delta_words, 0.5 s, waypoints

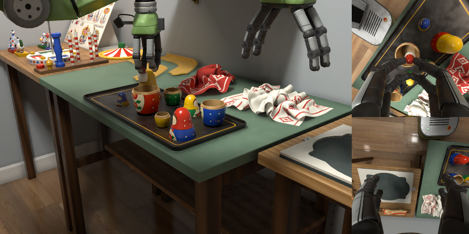R 197 164 732, 0 100 0, -68 0 73, 126, tips 18 -74 147, 18 74 147, -18 74 147, -18 -74 147. L -84 262 1076, 0 100 1, 23 -1 97, 12, tips 18 12 147, 18 -16 147, -18 -6 143, -18 5 143. Camera 399, -1 36 93, 100 3 0

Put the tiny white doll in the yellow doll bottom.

R right 0 L right 36 down 20 near 75 tipnear 1 ccw 45 close 12t500485493i500524489m500513494r500487494
